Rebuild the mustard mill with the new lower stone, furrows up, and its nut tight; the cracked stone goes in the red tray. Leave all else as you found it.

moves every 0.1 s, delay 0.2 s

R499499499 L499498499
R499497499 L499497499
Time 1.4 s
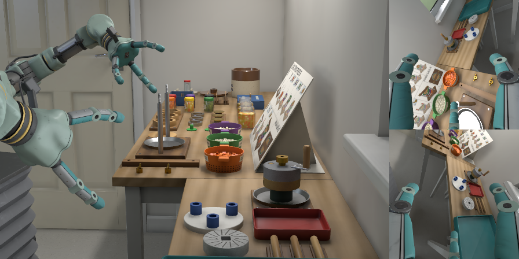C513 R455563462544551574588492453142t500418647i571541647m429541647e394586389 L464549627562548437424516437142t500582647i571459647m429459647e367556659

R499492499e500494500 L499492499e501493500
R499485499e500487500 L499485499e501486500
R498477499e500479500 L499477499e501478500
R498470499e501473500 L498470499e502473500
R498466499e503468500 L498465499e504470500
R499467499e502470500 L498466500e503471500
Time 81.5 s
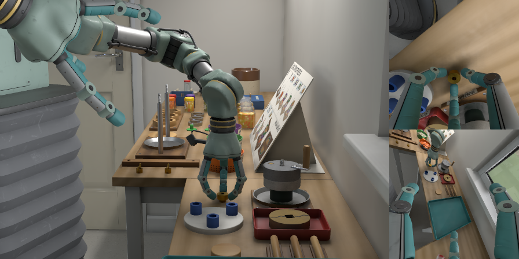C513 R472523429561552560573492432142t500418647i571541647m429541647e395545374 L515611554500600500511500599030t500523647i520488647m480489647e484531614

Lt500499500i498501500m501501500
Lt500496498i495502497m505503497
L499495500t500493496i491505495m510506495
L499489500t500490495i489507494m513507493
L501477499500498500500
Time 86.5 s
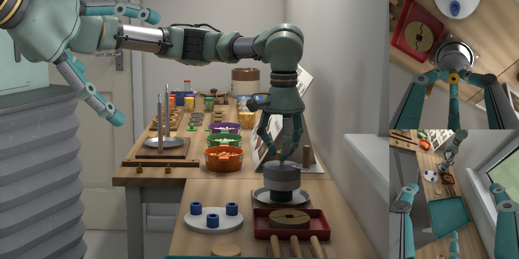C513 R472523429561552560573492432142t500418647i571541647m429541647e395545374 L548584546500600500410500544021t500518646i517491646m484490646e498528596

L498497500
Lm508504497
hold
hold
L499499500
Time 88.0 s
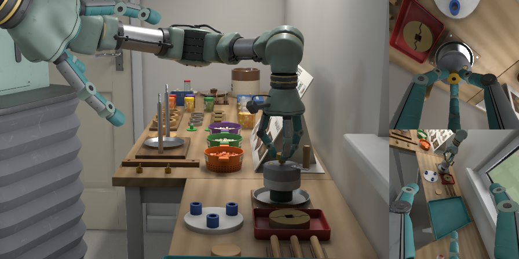C513 R472523429561552560573492432142t500418647i571541647m429541647e395545374 L548585546500600500410500544022t500518647i517490646m483491647e498529597

hold
hold
L498498500499507498500t500491496i490508495m513506494
L498497500498517496500t500489495i488509494m515507493
L498497500498536495500t500488494i486510492m516508491
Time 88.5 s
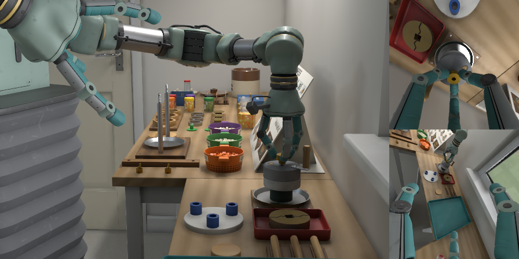C513 R472523429561552560573492432142t500418647i571541647m429541647e395545374 L548586546500600500410500544022t500518647i517490646m483491647e498529597

L498497499500553496500
L498498499501566497500
L499498499503571498500
L498498499503574498500
L498497499503574498500
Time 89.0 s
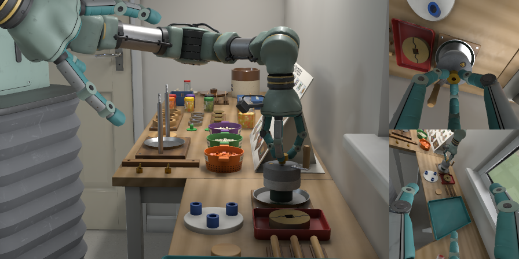C513 R472522429561552560573492432142t500418647i571541647m429541647e395545374 L548586546504600497448504585021t500518646i516490646m484491647e497527599

L498497499503575498500e504487497
L498497499503575498500
L498497499503575498500i488510494
L498497500503574498500
L498497500503574498500
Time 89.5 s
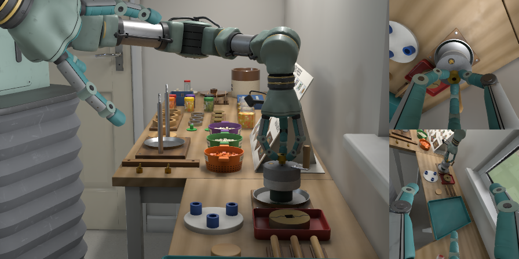C513 R473523429561552560573492432142t500418647i571541647m429541647e395545374 L548586546504600497534501594021t500518646i516491645m484492646e497523599

L498498500503574498500
L498498500503575498500
L498498500503575498500
L498497500503575497500
L498497500502575498500
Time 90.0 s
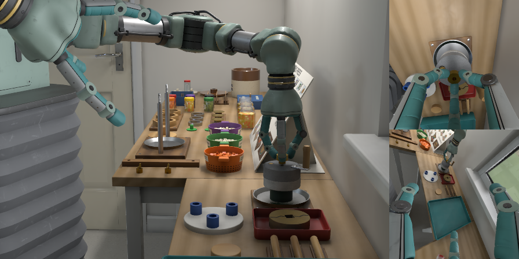C513 R472523429561552560573492432142t500418647i571541647m429541647e394545374 L548586546504600498599497514021t500519646i516491646m484492646e498519599

L498497500502575498500
L499498500503575498500i487509493m515506493
L499497500503574497500
L499497500503574497500
L498497500503574498500
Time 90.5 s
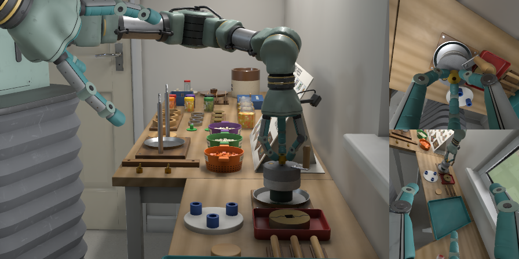C513 R472523429561552560573492432142t500418647i571541647m429541647e394545374 L548586546504600497565496424021t500518646i517492646m484491646e498516599

L499498500503575498500
L499498500503575498500
L499498500503575498500
L499498500503575498500
L499497499503575498500
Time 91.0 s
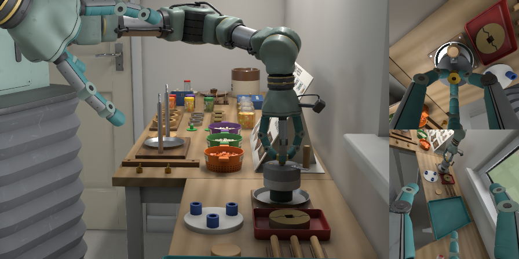C513 R472523429561552560573492432142t500418647i571541647m429541647e394545374 L548586546504600498482498402021t500518646i517491646m484491646e498514599

L499498499503575498500
L499497499503575498500
L498498499503575498500
L498498499502571498500
L498498499502552499500
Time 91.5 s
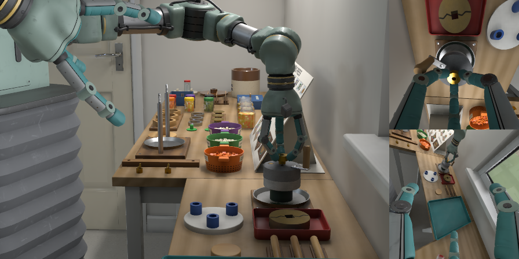C513 R472523429561552560573492432142t500418647i571541647m429541647e395545374 L548586546504600498408503462021t500518646i517491646m484491646e498512599

L498497499501531499500i486509492m515508492
hold
hold
hold
hold
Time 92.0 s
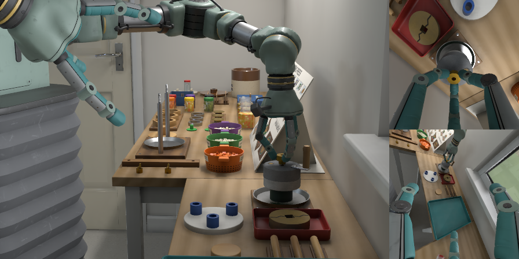C513 R473523429561552560573492432142t500418647i571541647m429541647e395545374 L548586546504600497404505526021t500518646i516491646m484491646e499510598

L498497500498498497500t500494498i493505497m508504497
L498497500496493495500t500501500i499500500m501500500e496498506
L498497500495474496500t500501500i501499500m499499500
L498497500494453499500t500502500i502499500m498499500
L498498500494436502500t500503499i503498499m497499499
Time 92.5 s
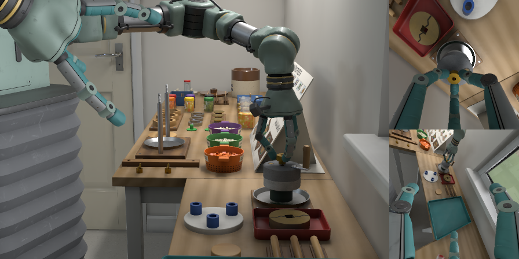C513 R472523429561552560573492432142t500418647i571541647m429541647e395545374 L548586546507600495403508524023t500520647i517490647m483491647e497510601

L498499500493428504500t500504499i503498499m497499499
L498500500493426504500t500503500
L499499501493425504500i502499500m498498500
L499498501493425504500
L498498501493424505500t500501500i501500501
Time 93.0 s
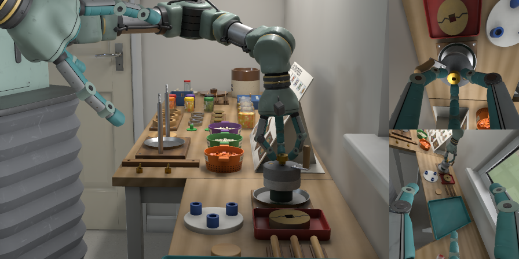C513 R472523429561552560573492432142t500418647i571541647m429541647e395545374 L548585546509599494412505452031t500524646i520488646m479489646e497512602

L498498500493424505500
L499499500493424505500
L499499500493424504500
L499499500494424504500
L498498500494424504500
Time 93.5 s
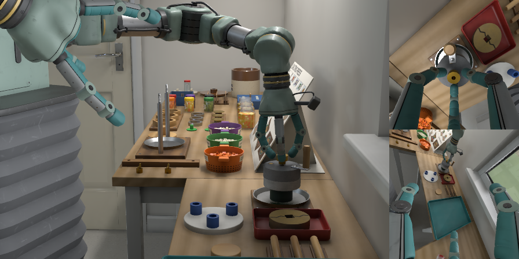C513 R472523429561552560573492432142t500418647i571541647m429541647e395545374 L548585546509599494504493400034t500525646i522488647m478488647e496515602

L498498500493425505500
L499498499493425504500
L499499500493425504500
L499499500493424504500
L498499500493424505500
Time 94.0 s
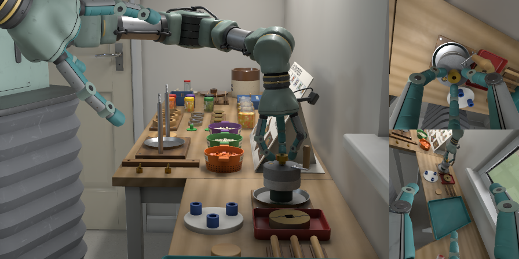C513 R472523429561552560573492432142t500418647i571541647m429541647e395545374 L548585546509599494581489442034t500525646i522488647m478488647e496518603

L499498500493424505500e502506496
L499498500493424505500
L499498499493424504500
L499498499493425504500
L498499500493425504500
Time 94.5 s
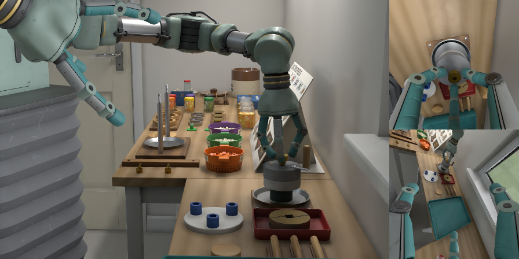C513 R472522429561552560573492432142t500418647i571541647m429541647e395545374 L548585546509599494592494539034t500525646i522488647m478488647e496521603

L498499500493425505500
L499499500493424505500
L499499500493424505500
L499498500494424505500
L499498500494426504500
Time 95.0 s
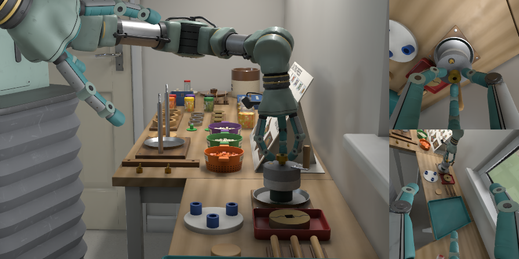C513 R472523429561552560573492432142t500418647i571541647m429541647e395545374 L548586546509599494517505599034t500525646i522488647m478488647e495524602

L498499500494435504500
L499499500495445503500
L498499500495453503500
L499498500497459503500e501515493
L499498500499464504500e503523486
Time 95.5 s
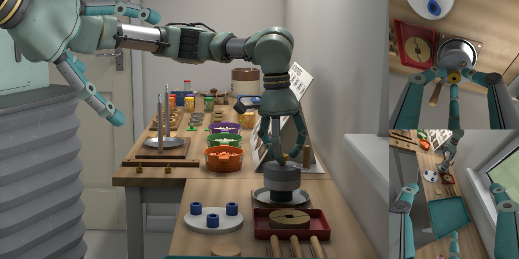C513 R472523429561552560573492432142t500418647i571541647m429541647e395545374 L548585546509599494431511571034t500525646i522488647m478488647e495528602

L499499499501472505500t500496500i495502500m504502500e504526482
L499500500
L499500500501491503500t500496500i495503500m504502500
Lt500496500i495503500m504503500
Lt500496500i495503500m504503500
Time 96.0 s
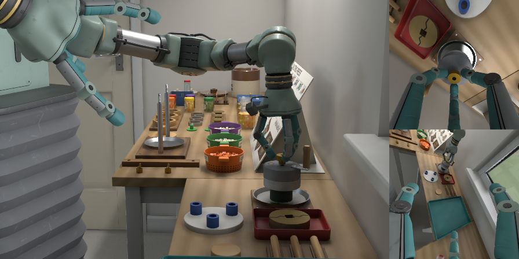C513 R472523429561552560573492432142t500418647i571541647m429541647e395545374 L548586546506600496405506532027t500522646i518489647m481489647e495536598

Lt500496501i499500500m501500500
Lt500497499i494504497m506503497
Lt500493496i488507493m511507494
Lt500489494i483510490m516510491
hold
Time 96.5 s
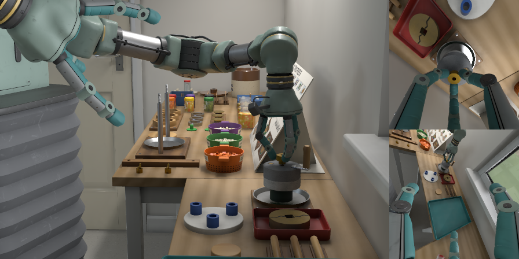C513 R472522429561551560573492432142t500418647i571541647m429541647e395545374 L548586546505600497405506530023t500519647i516490648m482489647e495536598

L498498500500509499500
L498498500501530499500
L498498500503552498500
L499498500504568498500i485509492m515508492
L499498500504575497500
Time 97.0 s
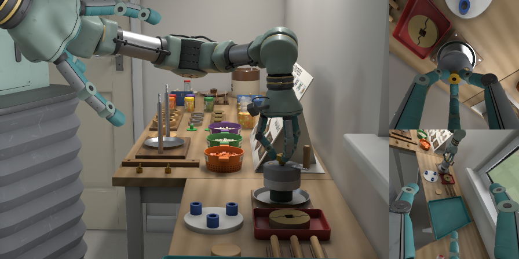C513 R472523429561552560573492432142t500418647i571541647m429541647e395545374 L548586546505600496407506537021t500518646i515491646m483491646e495536598

L499498500504577497500
L499498500504578497500
L499498500504578497500
L499498500504578497500
L499498500504578497500i486510492m516507492
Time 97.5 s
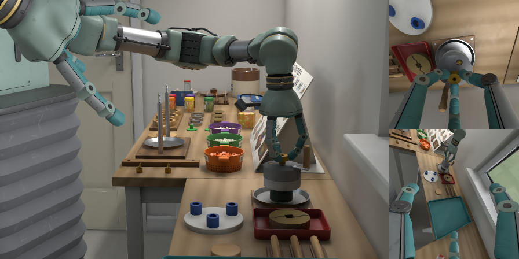C513 R472522429561552560573492432142t500418647i571541647m429541647e395545374 L548586546505600497487504599021t500519646i515491646m483491646e496530599

L499498500504578497500
L499498500504579497500
L499498499504579498500
L499498499504578498500
L499498499504578497500
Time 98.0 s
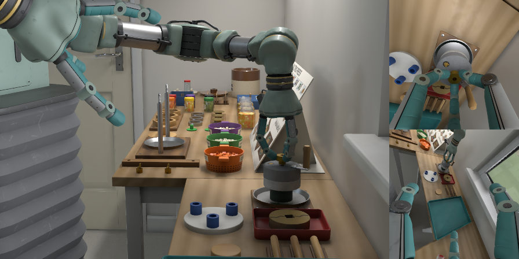C513 R472523429561552560573492432142t500418647i571541647m429541647e395545374 L548586546505600497572498569021t500519646i515491646m483491646e496526600

L499498499503578497500
L499498499503578497500
L499498499504578497500
L498498499504578497500
L498498499504579497500
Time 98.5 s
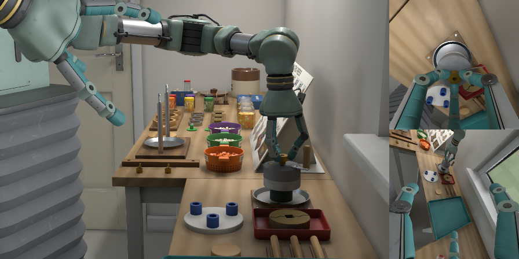C513 R472522429561552560573492432142t500418647i571541647m429541647e395545374 L548586546505600497593494463021t500519646i515492646m484491646e497521600

L498498499504579497500
L498498499504578497500t500488494i486508492m514506493
L498498499503578497500
L498498499504578498500
L498498499504578498500
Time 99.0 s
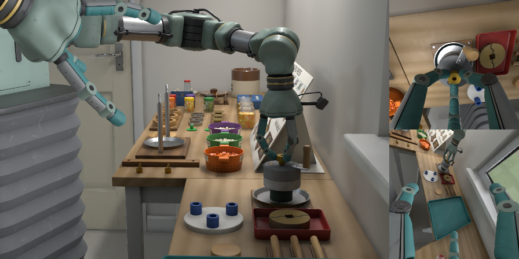C513 R473523429561552560573492432142t500418647i571541647m429541647e395545374 L548586546505600497514496401021t500519646i516492647m484491646e497518600

L498498499504578498500
L498498500503578497500
L498498500503578497500i484509492m514508493
L498498500504578497500
L498498500504578497500
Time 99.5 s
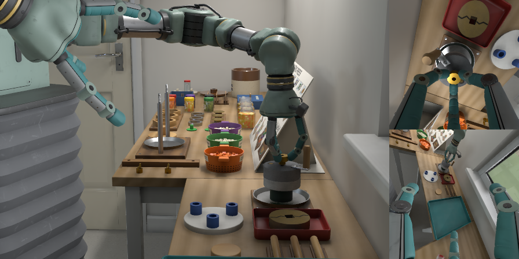C513 R472523429561552560573492432142t500418647i571541647m429541647e395545374 L548586546505600497429501430021t500518646i516491647m484490646e498516600

L498498500504570498500
L498498500502549499500
hold
hold
hold
